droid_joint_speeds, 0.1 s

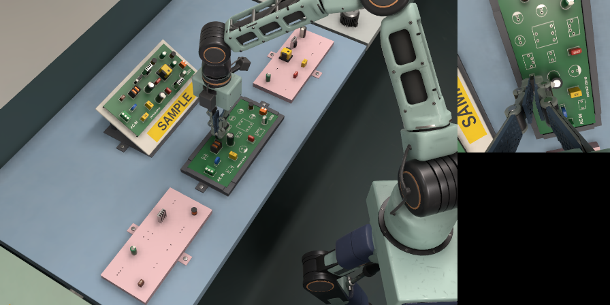R joints -104 -45 -126 101 -43 58 119, 425 -305 49, -1 0 -100, -84 55 1, 5. Torso joints 331. Base. Camera 432 569 1158, -2 -59 -81, -100 4 0

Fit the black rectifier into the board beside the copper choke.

[-0.01, -0.03, -0.03, 0.02, -0.04, -0.05, 0.02, 1.00, 0.000, 0.000, 0.000, 0.00]
